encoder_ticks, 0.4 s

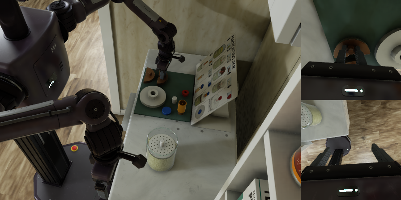R joints 155 45 -143 108 -80 39 136, 445 -295 367, 0 0 -100, 0 -100 0, 110. L joints 92 65 -122 85 -60 4 102, 461 432 40, 0 0 -100, -15 -99 0, 23. Torso joints 819. Base. Camera 607 -571 1095, -13 61 -78, 97 24 2
3815,2562,426,3274,1141,2489,3590,110,3099,2784,661,3013,1361,2090,3208,23,819,0,0,2048

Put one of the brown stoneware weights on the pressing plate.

3814,2562,426,3274,1141,2489,3590,110,3102,2784,662,3012,1356,2092,3206,0,819,0,0,2048
